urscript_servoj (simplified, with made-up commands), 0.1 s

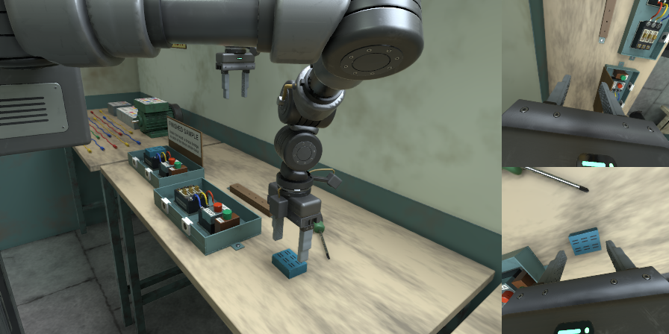R joints 93 38 -125 110 -58 -8 -19, 454 -291 877, -1 0 -100, -3 -100 0, 75. L joints 115 16 -119 82 -71 27 65, 594 179 1103, 0 0 -100, -100 0 0, 54. Torso joints 804. Camera 73 -736 1272, 50 78 -36, 85 -53 2
right: servoj([1.6285, 0.6629, -2.1839, 1.9262, -1.0130, -0.1436, -0.3341])
right: rq_move(82)
left: servoj([2.0071, 0.2760, -2.0815, 1.4366, -1.2475, 0.4633, 1.1263])
left: rq_move(130)
set_torso([0.804])

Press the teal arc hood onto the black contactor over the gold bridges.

right: servoj([1.6105, 0.6710, -2.1624, 1.9166, -1.0261, -0.1492, -0.3674])
left: servoj([2.0063, 0.2771, -2.0804, 1.4372, -1.2478, 0.4618, 1.1262])
